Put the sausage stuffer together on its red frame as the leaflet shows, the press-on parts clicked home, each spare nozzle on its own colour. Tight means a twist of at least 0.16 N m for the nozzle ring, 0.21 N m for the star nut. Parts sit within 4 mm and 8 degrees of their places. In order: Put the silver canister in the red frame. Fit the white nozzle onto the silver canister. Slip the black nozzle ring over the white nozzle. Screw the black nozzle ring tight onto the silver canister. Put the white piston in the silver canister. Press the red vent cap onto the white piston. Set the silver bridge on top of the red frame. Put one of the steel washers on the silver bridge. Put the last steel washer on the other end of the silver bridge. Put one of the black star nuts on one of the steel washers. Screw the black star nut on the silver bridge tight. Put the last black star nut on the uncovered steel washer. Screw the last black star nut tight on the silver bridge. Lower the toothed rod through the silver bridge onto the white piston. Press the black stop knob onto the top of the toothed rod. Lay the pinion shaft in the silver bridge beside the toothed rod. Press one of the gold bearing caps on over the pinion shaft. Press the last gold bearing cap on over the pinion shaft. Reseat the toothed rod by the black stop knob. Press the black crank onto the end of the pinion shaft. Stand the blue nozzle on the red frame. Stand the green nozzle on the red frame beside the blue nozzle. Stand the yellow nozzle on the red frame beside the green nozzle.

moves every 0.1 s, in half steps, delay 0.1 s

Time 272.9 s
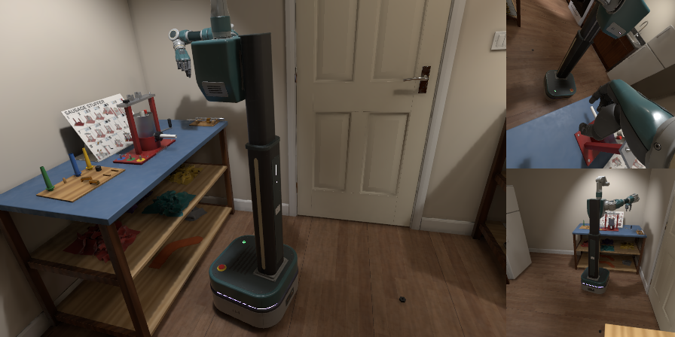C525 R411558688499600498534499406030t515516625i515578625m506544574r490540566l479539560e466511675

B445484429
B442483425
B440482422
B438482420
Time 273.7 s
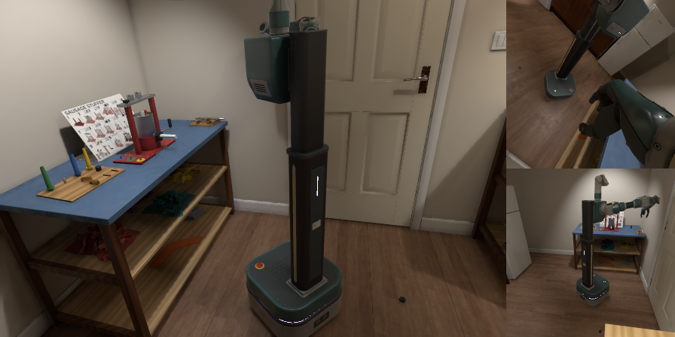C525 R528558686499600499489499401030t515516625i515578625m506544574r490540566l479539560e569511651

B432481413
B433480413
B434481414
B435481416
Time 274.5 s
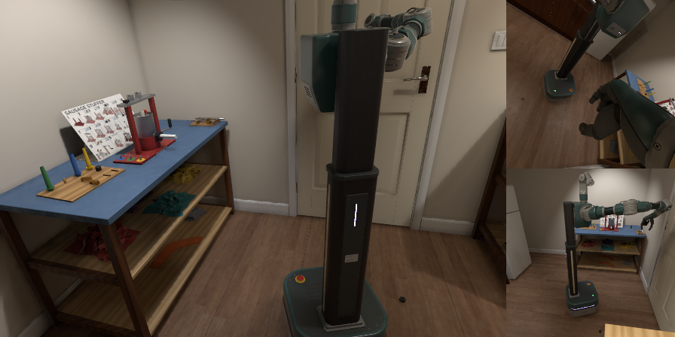C525 R639558625498600500442499418030t515516625i515578625m506544574r490540566l479539560e659511574

B447484432
B451485436
B455486441
B459487446
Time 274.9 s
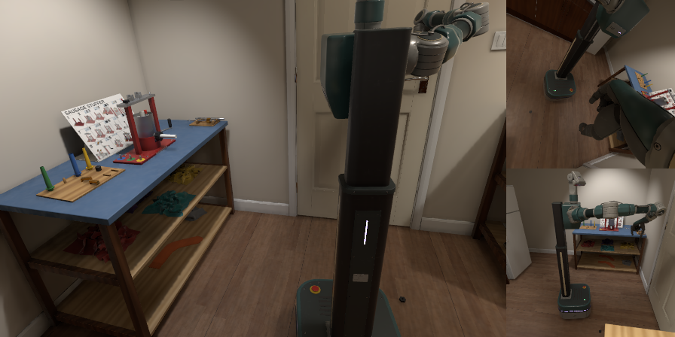C525 R672558587498600500427499431030t515516625i515578625m506544574r490540566l479539560e682511532

B463488452
B468489458
B473490464
B478492471
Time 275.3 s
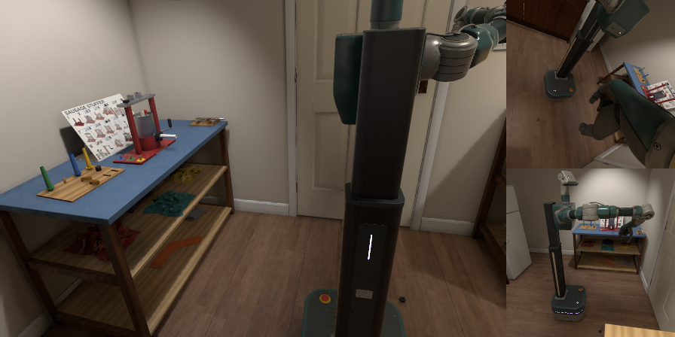C525 R691558557498600500419499442030t515516625i515578625m506544574r490540566l479539560e693511499

B483494478
B488496485
B494498491
hold
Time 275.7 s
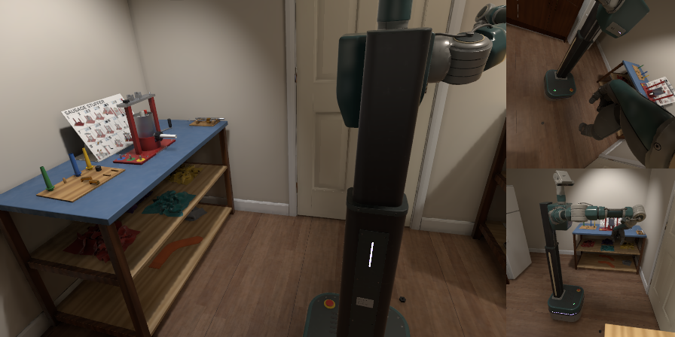C525 R698558543498600501415499447030t515516625i515578625m506544574r490540566l479539560e697511483

hold
hold
hold
hold
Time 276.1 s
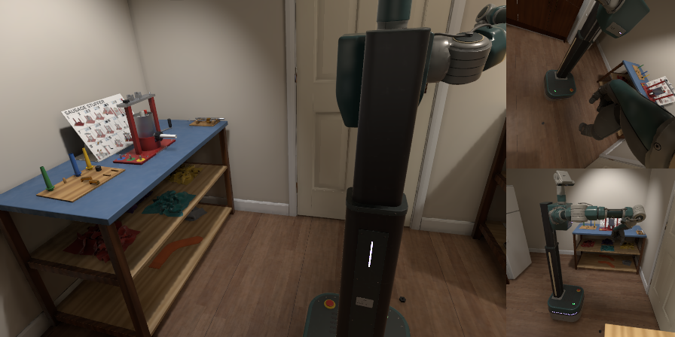C525 R698558544498600500415499447030t515516625i515578625m506544574r490540566l479539560e697511482

E502504
E506516
E511528
E511528
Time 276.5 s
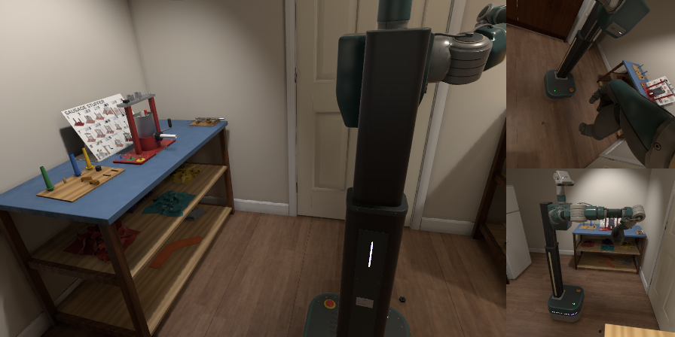C525 R698558543498600500415499447030t515516625i515578625m506544574r490540566l479539560e698511482

hold
hold
hold
hold
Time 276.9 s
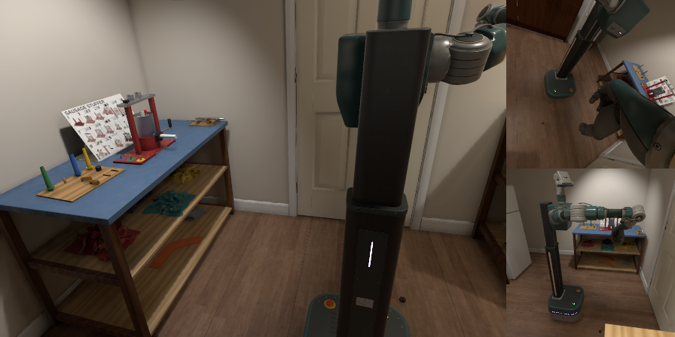C525 R698558543498600500415499447030t515516625i515578625m506544574r490540566l479539560e698511482

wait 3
R496500499
R496506499e497510506
R496512499e497514506
R497518497e499524504
R496524499e499530504
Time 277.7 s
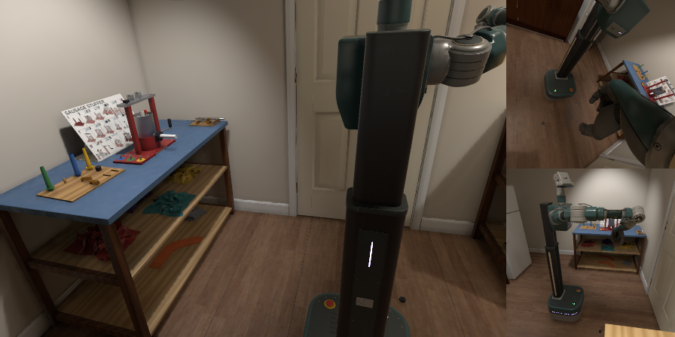C525 R698559543498600500415499447030t515516625i515578625m506544574r490540566l479539560e698513482

R497532497e499538504
R496538499e499542504
R496544499e499546504
R497548497e499550504
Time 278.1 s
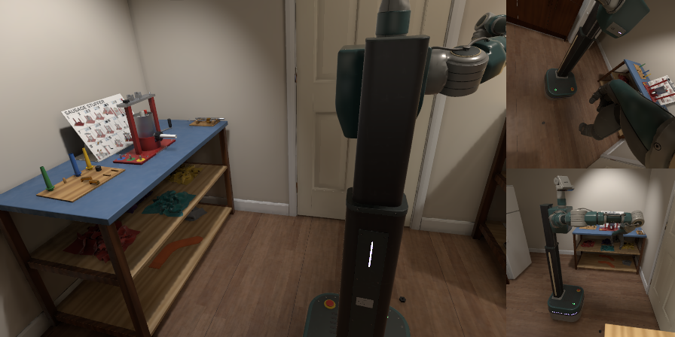C525 R698566543498600500415499447030t515516625i515578625m506544574r490540566l479539560e698520482

R497554497e500552503
R497550497e499550504
R497546497e499548504
R496544499e499550504
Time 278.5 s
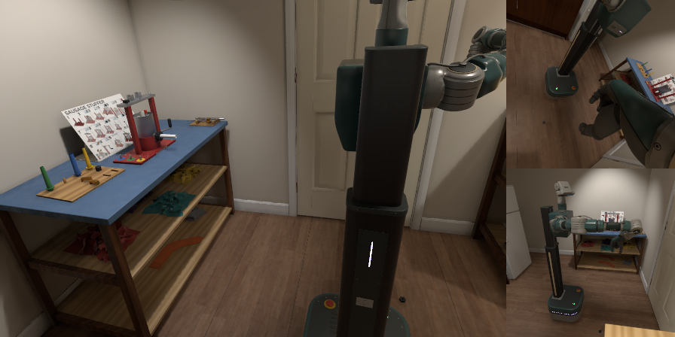C525 R698577543498600500415499447030t515516625i515578625m506544574r490540566l479539560e698530482

R496544499e499550504
R497544497e499548504
R499542499e499548504
R497540500e499544504
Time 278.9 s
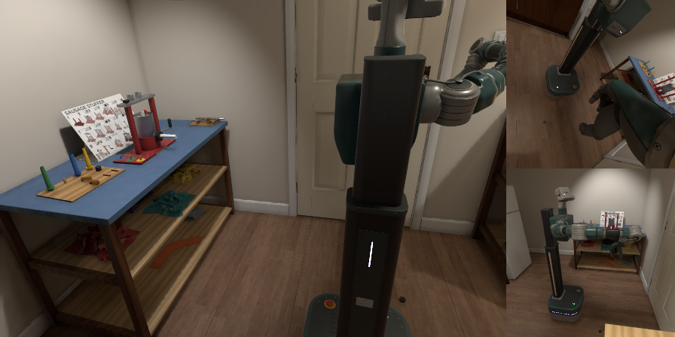C525 R698587543498600500415499447030t515516625i515578625m506544574r490540566l479539560e698540482

R496534499e499538504
R497534497e499538504
R497536497e499540504
R497538497e499542504
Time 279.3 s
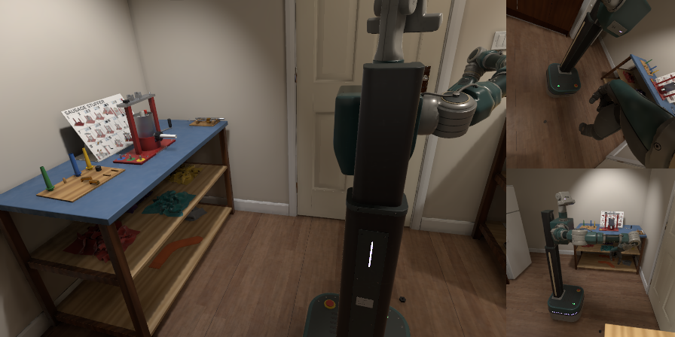C525 R698595543498600500415499447030t515516625i515578625m506544574r490540566l479539560e698548482

R496542499e499544504
R496542499e499546504
R499540499e499546504
R499538499e499544504
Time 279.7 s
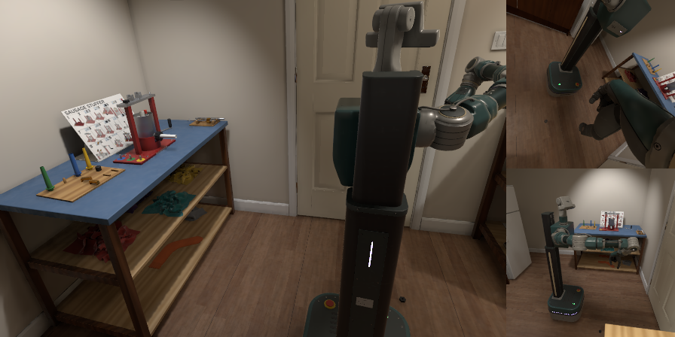C525 R698604543498600500415499447030t515516625i515578625m506544574r490540566l479539560e698557482

R497540497e499542504
R496542499e499544504
R496538499e499544504
R497540500e499544504
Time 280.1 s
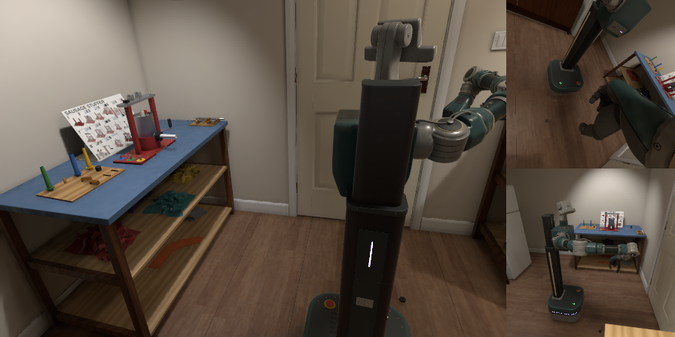C525 R698613543498600500415499447030t515516625i515578625m506544574r490540566l479539560e698566482

R499536499e499540504
R497536497e499540504
R497540497e497544503
R497544497e499548504
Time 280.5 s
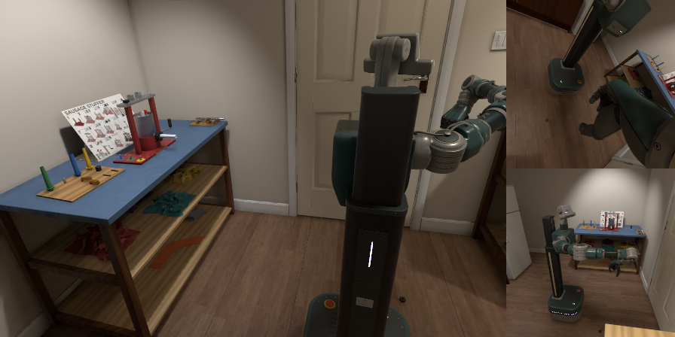C525 R698621543498600500415499447030t515516625i515578625m506544574r490540566l479539560e698574482

R499544499e499548504
R497542500e499548504
R496542499e499546504
R497544497e499546504
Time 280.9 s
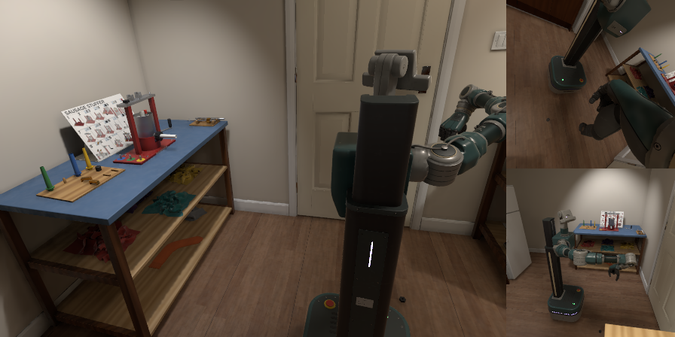C525 R698631543498600500415499447030t515516625i515578625m506544574r490540566l479539560e698584482

R499544499e499548504
R499542499e499548504
R496544499e499548504
R496544499e500548503
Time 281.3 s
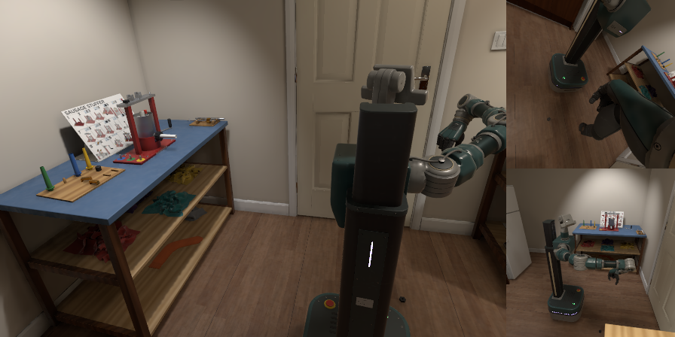C525 R698640543498600500415499447030t515516625i515578625m506544574r490540566l479539560e698593482

R499542499e500546503
R499538499e499540504
R499536499e499540504
R496534499e499540504
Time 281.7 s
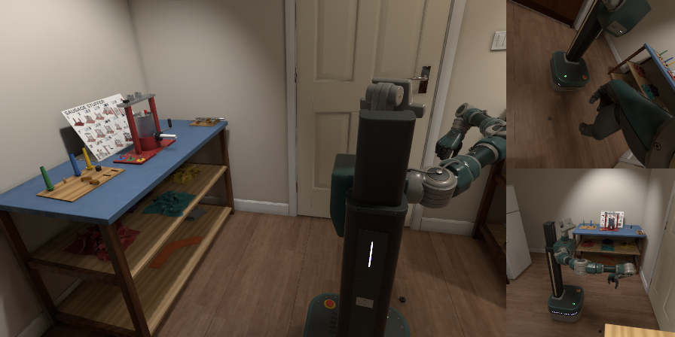C525 R698650543498600500415499447030t515516625i515578625m506544574r490540566l479539560e698602482

R497532497e497540503
R499524499e497536503
R499516499e499526504
R497510500
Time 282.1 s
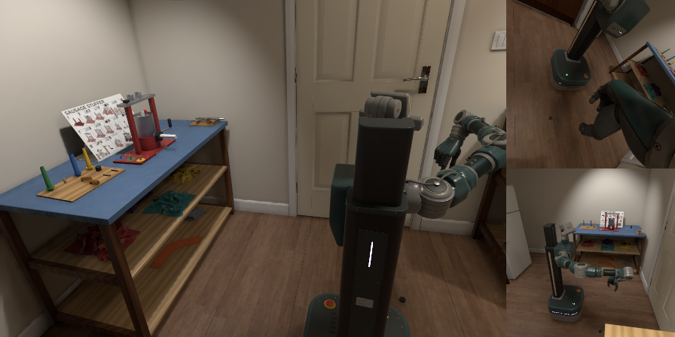C525 R698656543498600500415499447030t515516625i515578625m506544574r490540566l479539560e698610482

hold
hold
hold
R497502497
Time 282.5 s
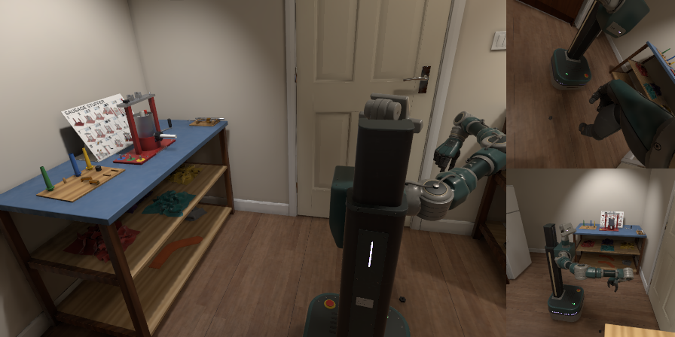C525 R698657543498600500415499447030t515516625i515578625m506544574r490540566l479539560e698611482

R497506497e499510501
R499512499e499518504
R499520499e499526504
R497530500e499534504
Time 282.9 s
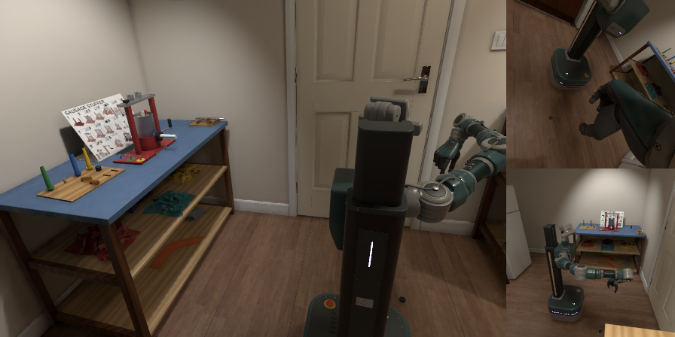C525 R698659543498600500415499447030t515516625i515578625m506544574r490540566l479539560e698613482

R497542500e499544501
R499548499e500548503
R497552497e501550501
R497546497e500546503
